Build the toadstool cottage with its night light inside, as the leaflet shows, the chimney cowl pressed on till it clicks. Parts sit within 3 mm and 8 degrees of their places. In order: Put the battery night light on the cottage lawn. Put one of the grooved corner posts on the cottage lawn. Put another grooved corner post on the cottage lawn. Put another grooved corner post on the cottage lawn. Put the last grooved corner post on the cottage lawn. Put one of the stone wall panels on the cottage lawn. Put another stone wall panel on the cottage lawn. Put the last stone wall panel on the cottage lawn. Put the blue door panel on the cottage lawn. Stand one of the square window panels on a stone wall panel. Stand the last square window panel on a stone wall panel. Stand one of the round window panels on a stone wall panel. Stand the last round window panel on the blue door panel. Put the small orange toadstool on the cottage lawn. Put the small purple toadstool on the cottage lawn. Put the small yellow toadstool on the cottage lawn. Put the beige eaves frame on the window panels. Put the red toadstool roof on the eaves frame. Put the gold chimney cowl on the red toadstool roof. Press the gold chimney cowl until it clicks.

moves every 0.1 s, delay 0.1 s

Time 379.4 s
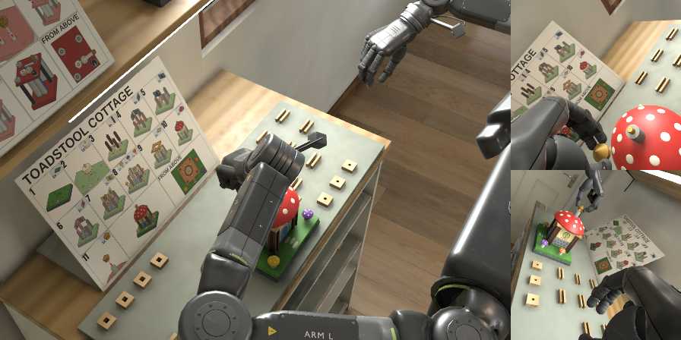C549 R568743528474595483420469449032t515524624i524571625m507570625r490541566l478539559e664706513 L499736444500600500556500417018t515471624i523439625m506438625r490458558l478459553e486693350

L519490512500502500500
L510502505
L503505501
hold
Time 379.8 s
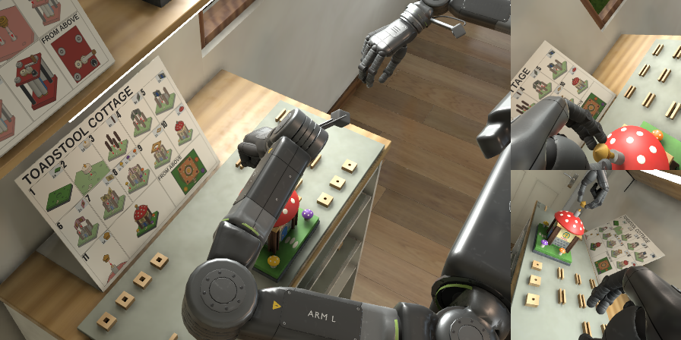C549 R568743528474595483420469449032t515524624i524571625m507570625r490541566l478539559e664706513 L506733449499600499554500416018t515471624i523439625m506438625r490458558l478459553e487691355

hold
hold
L500500499
L500501499
L499502499499500500500
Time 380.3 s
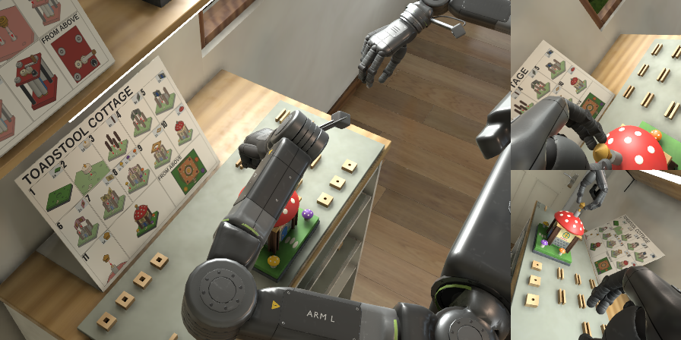C549 R568743528474595483420469449032t515524624i524571625m507570625r490541566l478539559e664706513 L506734449500600500554500416018t515471624i523439625m506438625r490458558l478459553e487692356

L500502499
L500502499
L500503499
L500503499
